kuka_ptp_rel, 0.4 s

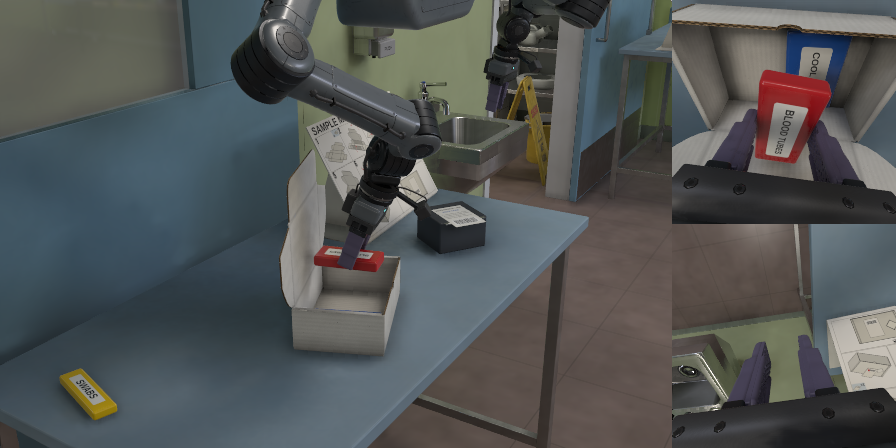R joints -67 9 68 124 -80 -22 43, 3 -518 1083, 19 0 -98, 0 100 0, 32. L joints -35 64 -95 121 78 -29 49, -58 317 987, 34 8 -94, -24 97 0, 54. Torso joints 675. Base. Camera -749 1450 1574, 50 -78 -37, -85 -53 -2

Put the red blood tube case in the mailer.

R: PTP_REL {A1 0.09, A2 -0.05, A3 -0.15, A4 -0.03, A5 0.07, A6 -0.12, A7 -0.07}
L: PTP_REL {A1 -4.23, A2 -11.68, A3 15.10, A4 -7.37, A5 -7.76, A6 -5.31, A7 0.85}
L: GRIP(50.1)
